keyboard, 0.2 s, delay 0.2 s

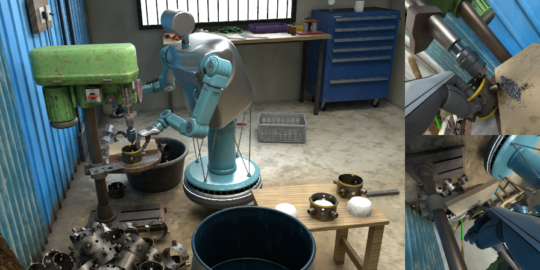R -547 732 2095, -53 6 -85, 75 51 -43, 0, tips 14 55 119, 21 43 123, 3 49 126. L -358 842 1865, -31 92 -23, 74 39 55, 1, tips 16 -39 124, 21 -52 126, 5 -56 124. Base. Camera 897, -1 38 92, 100 4 0

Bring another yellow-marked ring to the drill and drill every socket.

R> a1 r1 L> x1
